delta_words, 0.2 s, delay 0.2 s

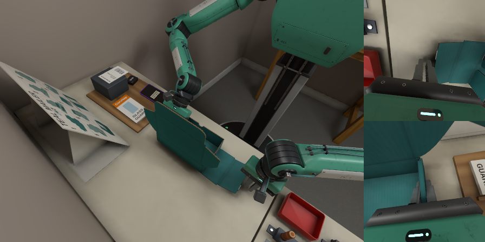R -29 602 445, -41 77 -49, -80 -4 60, 10. L 264 599 225, -4 100 3, -72 -5 69, 8. Base. Camera 626, 5 77 64, 100 -6 0

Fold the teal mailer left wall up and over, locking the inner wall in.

R right 1 down 10 tipleft 1 close 3 L left 15 down 8 away 11 tipaway 0 open 1 B500500500
